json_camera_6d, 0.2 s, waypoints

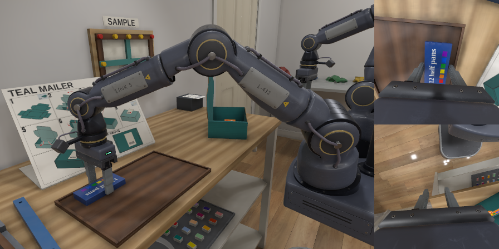R 523 -129 1093, 2 95 32, -71 24 -66, 40. L -231 160 654, 3 95 32, -80 -17 57, 62. Base. Camera 380, -2 -95 -32
{"right": {"position": [0.523, -0.129, 1.093], "rotation": [0.699, 0.217, -0.681, -0.714, 0.242, -0.657], "gripper": 0.040}, "left": {"position": [-0.231, 0.160, 0.654], "rotation": [-0.595, 0.270, -0.757, -0.803, -0.169, 0.571], "gripper": 0.062}, "base": [0.000, 0.000, 0.000]}

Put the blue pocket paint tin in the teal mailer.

{"right": {"position": [0.523, -0.129, 1.093], "rotation": [0.699, 0.217, -0.681, -0.714, 0.241, -0.657], "gripper": 0.040}, "left": {"position": [-0.231, 0.159, 0.654], "rotation": [-0.595, 0.264, -0.759, -0.804, -0.174, 0.569], "gripper": 0.059}, "base": [0.000, 0.000, 0.000]}
